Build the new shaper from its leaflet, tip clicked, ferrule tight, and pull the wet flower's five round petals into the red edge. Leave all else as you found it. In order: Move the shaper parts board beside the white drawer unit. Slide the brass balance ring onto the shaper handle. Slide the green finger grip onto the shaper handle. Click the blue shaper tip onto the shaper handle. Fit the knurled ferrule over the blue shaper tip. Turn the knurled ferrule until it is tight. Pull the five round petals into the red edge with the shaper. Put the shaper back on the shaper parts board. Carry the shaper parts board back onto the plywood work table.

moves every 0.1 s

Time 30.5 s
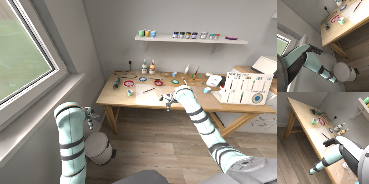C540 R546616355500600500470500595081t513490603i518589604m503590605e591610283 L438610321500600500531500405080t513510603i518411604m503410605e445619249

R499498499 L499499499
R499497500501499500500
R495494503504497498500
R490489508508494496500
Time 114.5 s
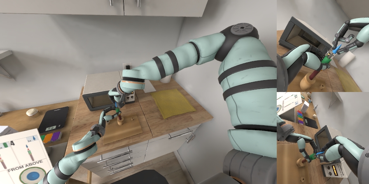C540 R474584327500600503416498553000t513532604i514548605m505538553e563513319 L474598327584507554554500416012t512475606i518451603m504449602e406617229

hold
hold
R500500499
R500501499
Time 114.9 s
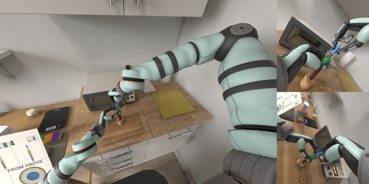C540 R474584327500600503416498554000t513532604i514548605m505538553e563513319 L474598327584507554554500416012t512474606i518451603m504449602e406617229

R500502499
hold
R501502499
hold
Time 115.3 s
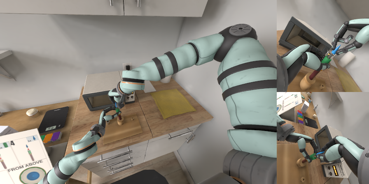C540 R474584327500600503416498553000t513532604i514548605m505538553e563513319 L474598327584507554554500416012t512475606i518451603m504449602e406617230

hold
R500501499
hold
hold
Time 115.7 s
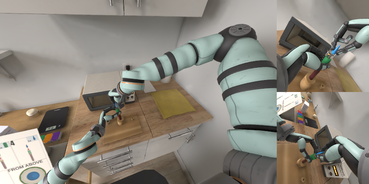C540 R474585327500600503416498554000t513532604i514548605m505538553e562513319 L474598327584507554554500416012t512474606i518451603m504449602e406617230

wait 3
R501502499
R501504499
R500505499
R500505499
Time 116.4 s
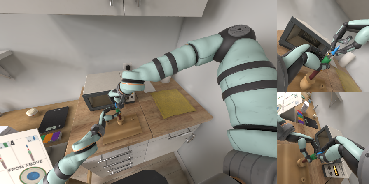C540 R474585327500600503416498553000t513532604i514548605m505538553e562514320 L474598328584507554554500416012t512474606i518451603m504449602e406617230

R501506500
R501506500t501506499i500495499m500499501
R501505500
R501504499m500499503
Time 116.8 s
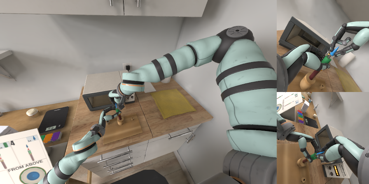C540 R474586327500600503415498553000t513531604i514548605m505537553e562514320 L474598328584507554554500416012t512474606i518451603m504449602e406617230

hold
hold
R501502500
R500501500
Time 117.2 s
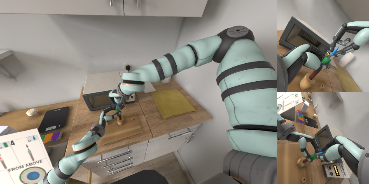C540 R474586327500600503416498553000t513532605i513548605m505537556e562514320 L474598328584507554554500416012t512474606i518451603m504449602e406617230

R500500499
R501499499
R501498499
Rt501507498i501492497
R500498499
Rt501510497i502489496m500500499
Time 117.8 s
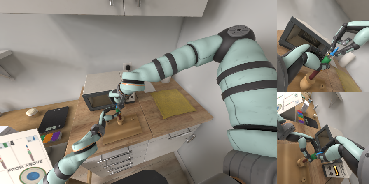C540 R474586327500600503416499554000t513531605i513548605m505537556e562514320 L474598327584507554554500416012t512474606i518451603m504449602e406617229

Rt502511496m500501498
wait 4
Rt501509497i501492497
Rt500499501i500504502m500496507
Rt499482503i500520503m499504531
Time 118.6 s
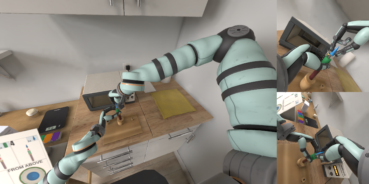C540 R474586327500600503416499553000t513531605i513549606m505537555e562514320 L474598327584507554554500416012t512474606i518451603m504449602e406617229

Rt498464500i505536500m499533549
Rt500462498i504530499m500548543
Ri505521497m501544521
Rt501487497i503511497m501524503
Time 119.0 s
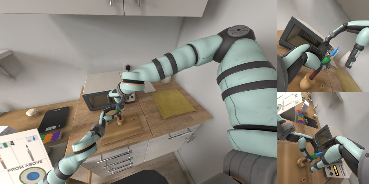C540 R474585327500600503416498554077t513493604i518585606m505579606e562514320 L474598327584507554554500416012t512474606i518451603m504449602e406617229

Rm501514499
hold
Rm500505500
Rt500506501i501494501m500492500
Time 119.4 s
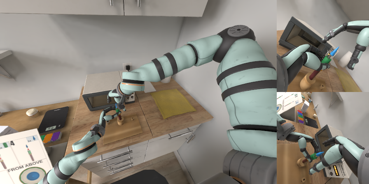C540 R474586327500600503416499554081t513490603i519588605m506589605e562514320 L474598327584507554554500416012t512474606i518451603m504449602e406617229

Rt500511501i501489501m500488500
Rt500513501i500489500m500489500
Rt500512500m500489500
Rt500511500i500494499m500488500
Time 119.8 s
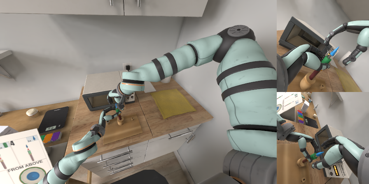C540 R474586327500600503416499554057t513505605i520575605m506574605e562514320 L474598327584507554554500416012t512474606i518451603m504449602e406617229

Rt500512500i500490500m500488500
Rt500512500i500488500m500489500
Rt500505500i500490500m500495500
Rt500503500i500495500m500496500
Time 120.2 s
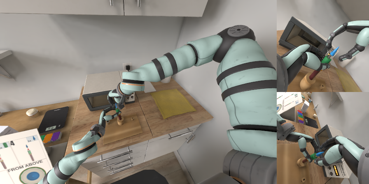C540 R474586327500600503416499554035t513515605i520563606m506563605e562514320 L474598327584507554554500416012t512474606i518451603m504449602e406617229

Rt500499500i500499500m500499500
Rt500504499i500498499m500497499
Rt500501500i500499500m500499500
R500494499t500502500i500498500m500498500
R500487499t500506499i500496499m500497499
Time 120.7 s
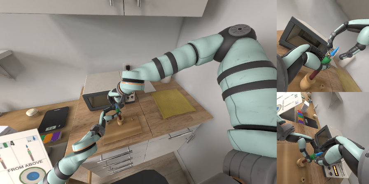C540 R474584327500600503416499553030t513517605i520560605m506560605e562513319 L474598327584507554554500416012t512474606i518451603m504449602e406617229

R503480498500501500500t500501500i501500500m499500500
R507474497500502500500i500501500m500501500
R515475496499506500500
R527482495498511500500
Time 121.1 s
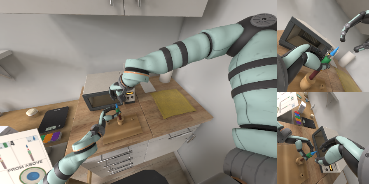C540 R479575326500600502419499559029t513519604i520560605m505560605e567508316 L474598327584507554554500416012t512474606i518451603m504449602e406617229

R533488494498513499500
R531491494499512499500
R524493496499510499500
R517496497499507499500
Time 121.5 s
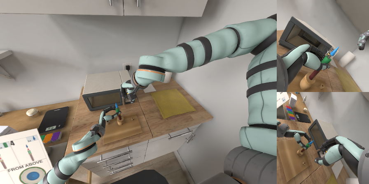C540 R491571324500600500430500572029t513518604i520560605m506560605e577506311 L474598327584507554554500416012t512474606i518451603m504449602e406617229

R509497497499504499500
R503498498
hold
hold
hold
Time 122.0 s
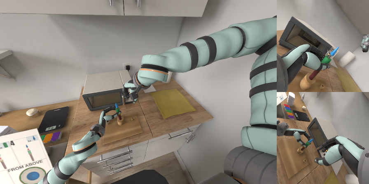C540 R492571324501600499432501573029t513518604i520560605m506560605e579505310 L474598327584507554554500416012t512474606i518451603m504449602e406617229

Lt500490498i500505498m500505498
Lt501500500i500501500m500501500
Lt500501500i500499500m500499500
L499498498t500501500i500498500m500498500
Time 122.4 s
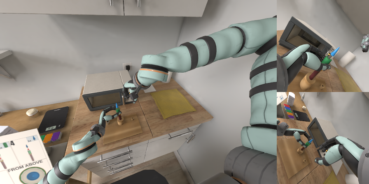C540 R492571324501600499432501573029t513518604i520560605m506560605e579505310 L474598327584507554554500416016t513477606i518449603m504448603e406617229

L493498494t500501499i500498500m500498500
L485498489t500501499i500497500m500497500
L476500483500500500500t500509498i500489501m500490501
L468503479t500507499m500491502
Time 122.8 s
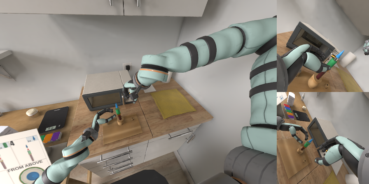C540 R492571324501600499432501573029t513518604i520560605m506560605e579505310 L467598323584507554554500416022t513480605i519445603m504444603e401615223

L463506477i499492502m500494502
L461508476t500501500i499498501m500499501e475482463
L466508478t500499500i499501501
L473506482
